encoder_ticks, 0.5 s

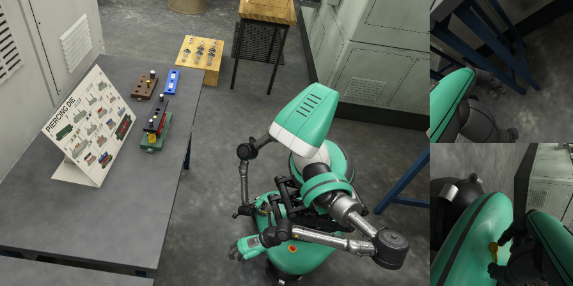R joints 70 11 -120 68 -88 88 -25, 183 -99 278, -75 18 -63, -24 -97 0, 17, tips 15 24 124, 15 69 126, 6 43 74, -10 41 66, -21 39 60. L joints 68 116 -36 134 89 -48 35, 503 356 750, 0 0 -100, -100 0 0, 54, tips 15 -12 124, 24 -81 126, 6 -82 126, -10 -40 66, -21 -39 59. Torso joints 16. Base. Camera 801 838 1849, -18 -69 -70, -98 14 11
2850,2176,685,2827,1051,3045,1765,17,15,24,124,15,69,126,6,43,74,-10,41,66,-21,39,60,2826,3371,1643,3571,3056,1498,2449,54,15,-12,124,24,-81,126,6,-82,126,-10,-40,66,-21,-39,59,16,0,0,2048

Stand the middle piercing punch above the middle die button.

2847,2175,684,2824,1050,3043,1765,26,15,16,125,14,80,127,6,43,74,-10,41,66,-21,39,60,2826,3371,1643,3571,3056,1498,2449,54,15,-11,125,24,-81,126,6,-82,126,-10,-40,66,-21,-39,59,16,0,0,2048
